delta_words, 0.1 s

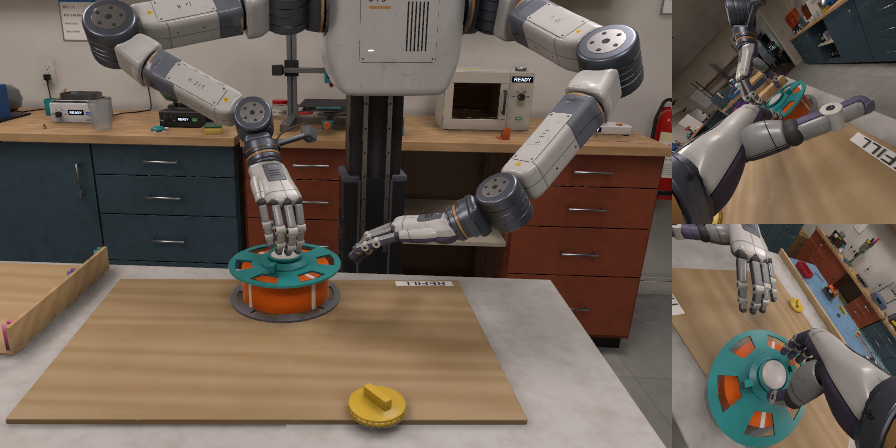R -85 360 945, 0 100 -2, 45 -2 -89, 61, tips 15 9 124, 21 85 126, 4 86 125, -13 85 121, -28 87 110. L 104 400 907, -36 93 10, 89 37 -24, 82, tips 120 -12 55, 21 -108 123, 1 -110 125, -13 -120 116, -34 -118 92. Base. Camera 1280, 0 33 94, 100 -1 0

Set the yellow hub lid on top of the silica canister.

R right 17 up 15 near 35 tipnear 3 cw 9 tipright 2 close 1t500500500i500500500m500500500r500500500l500500500 L right 0t500500500i500498499m500500500r500501500 B500500500
